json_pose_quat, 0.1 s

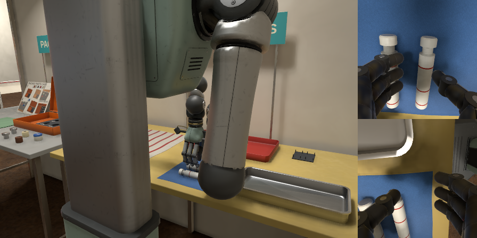R 309 -76 859, 0 0 -100, -100 0 0, 48, tips 0 -33 145, 23 32 147, 0 32 146, -23 32 146. L 401 61 858, 0 0 -100, 100 0 0, 40, tips 0 30 145, 23 -28 147, 0 -28 147, -23 -28 147. Base. Camera -464 -424 1281, 81 53 -24, 54 -84 -2
{"right": {"position": [0.309, -0.076, 0.859], "rotation": [0.000, 0.706, -0.708, 0.002], "gripper": 0.048, "thumb": [0.000, -0.033, 0.145], "index": [0.023, 0.032, 0.147], "middle": [0.000, 0.032, 0.146], "ring": [-0.023, 0.032, 0.146]}, "left": {"position": [0.401, 0.061, 0.858], "rotation": [0.000, -0.707, -0.707, -0.002], "gripper": 0.040, "thumb": [0.000, 0.030, 0.145], "index": [0.023, -0.028, 0.147], "middle": [0.000, -0.028, 0.147], "ring": [-0.023, -0.028, 0.147]}, "base": [0.000, 0.000, 0.000]}

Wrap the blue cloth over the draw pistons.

{"right": {"position": [0.309, -0.075, 0.859], "rotation": [0.001, 0.706, -0.708, 0.002], "thumb": [0.000, -0.034, 0.145], "ring": [-0.023, 0.031, 0.146]}, "left": {"position": [0.371, 0.097, 0.860], "rotation": [0.001, -0.710, -0.704, -0.002], "gripper": 0.048, "thumb": [0.000, 0.034, 0.145], "index": [0.023, -0.031, 0.147], "middle": [0.000, -0.031, 0.147], "ring": [-0.023, -0.031, 0.147]}}
